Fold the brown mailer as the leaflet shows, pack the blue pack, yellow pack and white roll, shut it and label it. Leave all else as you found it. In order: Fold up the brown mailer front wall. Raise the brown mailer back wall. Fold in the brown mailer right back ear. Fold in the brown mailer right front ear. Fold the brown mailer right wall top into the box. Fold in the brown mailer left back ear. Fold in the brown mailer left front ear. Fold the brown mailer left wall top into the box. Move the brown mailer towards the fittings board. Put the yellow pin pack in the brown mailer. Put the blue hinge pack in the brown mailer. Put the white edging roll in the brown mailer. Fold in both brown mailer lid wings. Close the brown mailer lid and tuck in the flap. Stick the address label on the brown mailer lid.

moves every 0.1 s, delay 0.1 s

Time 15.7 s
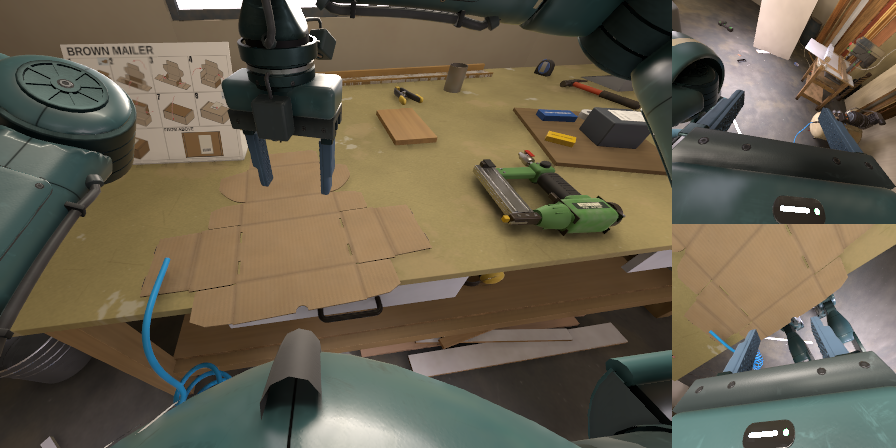C546 R490556319500600500597500476067e564506310 L400506234526532409409477466104e445526304 E493546

R526519492500520501492 L549474546473481511496e496553501
R527520492500521501500 L551487548478480514500e487556497
R527521491500522501492 L552497549481480516500e486548494
R526521491500522500500 L550503550484480517500e480543491
R527521492500522500492 L548508551486480518495e464542486
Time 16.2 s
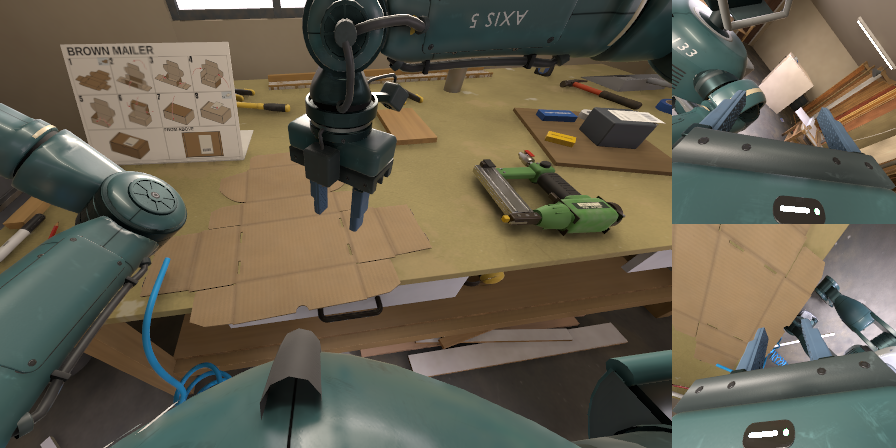C546 R505567314499600501580502441048e579508309 L427497259554502416433439456100e443554304 E493546

R527520492500521500500 L544519551488479520500e452539481
R526520492500521501492 L540530552490480521500e447533476
R525519492500520501500 L534538551491481522500e445523473
R524519492500519500493 L529543550492481523496e445513472
R523518493500517500500 L523548548493482524500e446502472
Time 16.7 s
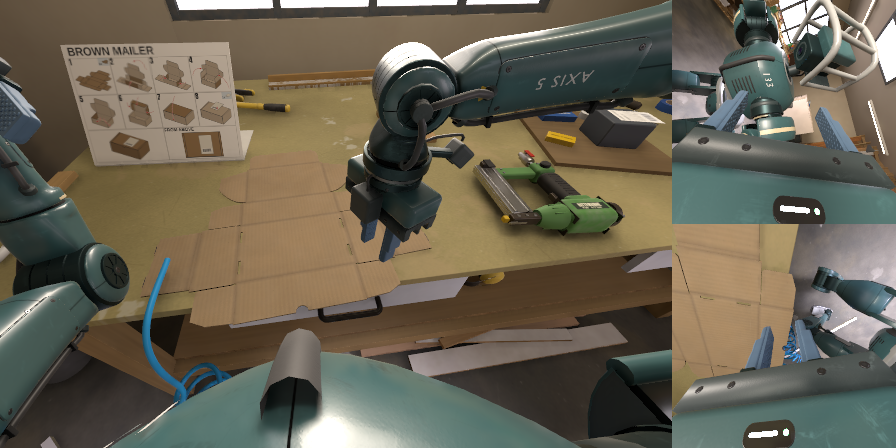C546 R519578310499600502552503414028e593511304 L449511287578512438479412457091e420573294 E493546

R521516494500516500492 L518551548493483524500e450492474
R519514494500514500500 L515553546493484525500e457483479
R517513495500512500493 L513555544493485526500e465475485
R514511496500510500500 L512557543492487527500e474469492
R512509496500509500490 L511558542492487529495e484466500
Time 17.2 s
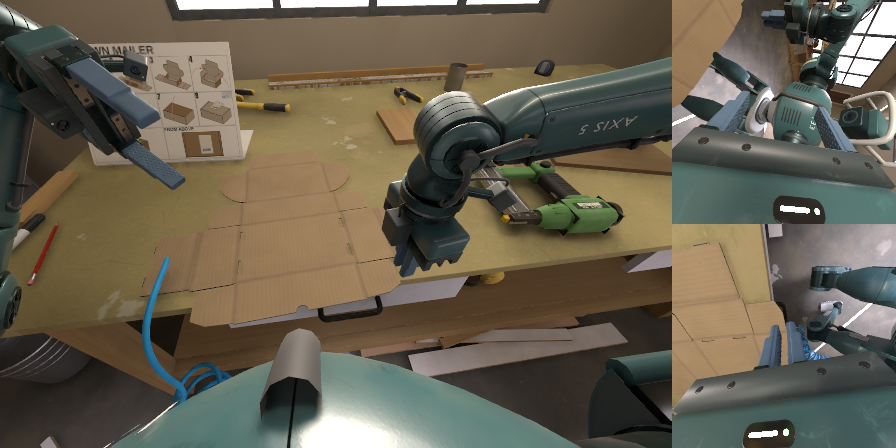C546 R529586306499600503527503404010e603515299 L459540312580542457532410472091e397568282 E493546

R509506498500506500500 L509558540493487530500e494465508
R506504498500504500500 L507555539494486532500
L507553540496484536500e517473521
L507552540499483540494e526472526
L504547539500483544500
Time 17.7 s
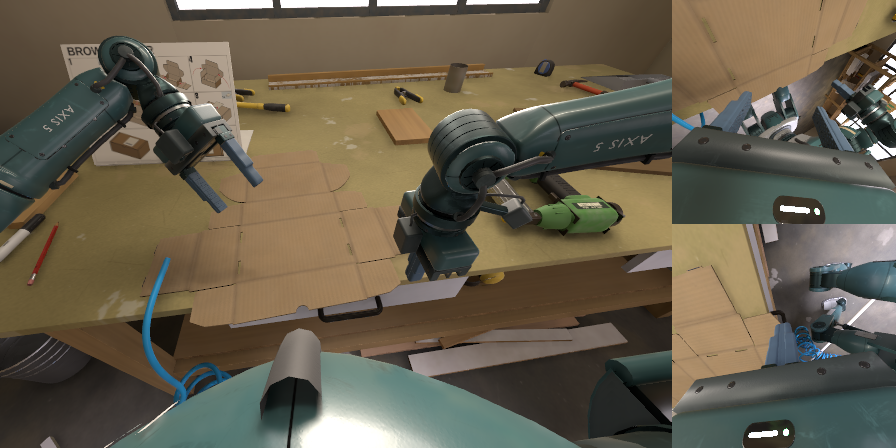C546 R533588305499600503519503402000e607517297 L464571333552578466583444498082e398553288 E493546

L502541535501484543500
L502528526501488533500e539482520
L501515517502492521500e527481513
L499505509502496511500
R500501500
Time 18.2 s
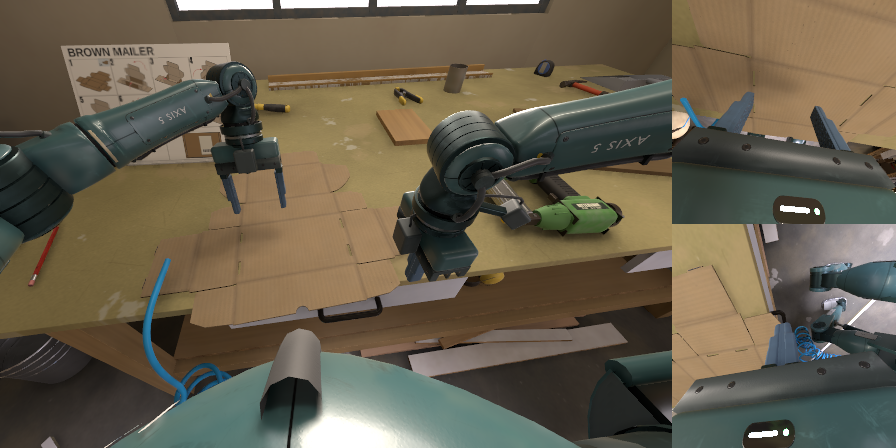C546 R533588305499600503519503402000e607517297 L465588346506596472598499519080e417543300 E493546

hold
R500500500
R499500499 L501501500
R491502496501500500500 L501512500
R479504491502500500500 L500524500
